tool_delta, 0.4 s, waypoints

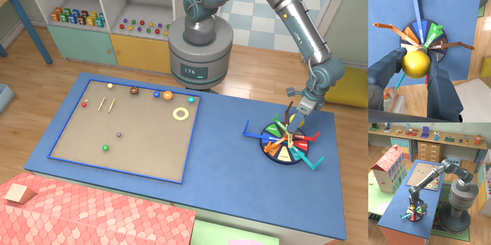R 424 850 585, -1 100 1, 60 0 80, 51. Base. Camera 1009, -1 83 56, 100 1 0

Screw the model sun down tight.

R480488500499499611494 B500500500
